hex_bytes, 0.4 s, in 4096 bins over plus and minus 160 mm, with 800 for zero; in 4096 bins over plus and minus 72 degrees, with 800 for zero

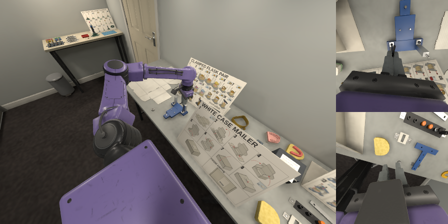R 469 461 -90, 0 100 0, 92 0 -39, 20. L 105 541 506, 0 100 0, -37 0 93, 4. Base. Head 52 52. Camera 673, 0 79 62, 100 0 0

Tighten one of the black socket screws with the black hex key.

800800800800800800C878087F68057FB802356FFF800800800800800
